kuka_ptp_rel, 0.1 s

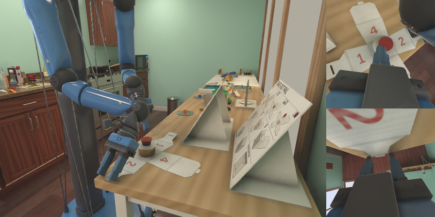R joints -16 4 74 -42 -93 -70, 432 -270 20, -1 -70 -72, 100 -1 0, 40. L joints -42 -15 106 -9 -43 13, 409 -47 94, 62 -41 -67, -55 -84 0, 0. Torso joints 837. Base. Camera 870 -608 376, -54 80 -27, 83 56 -2

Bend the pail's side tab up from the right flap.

R: PTP_REL {A1 -0.02, A2 0.04, A3 -0.06, A4 0.00, A5 -0.01, A6 0.02}
R: GRIP(42.4)
L: PTP_REL {A1 0.06, A2 0.01, A3 -0.01, A4 0.07, A5 0.02, A6 -0.08}
L: GRIP(4.4)
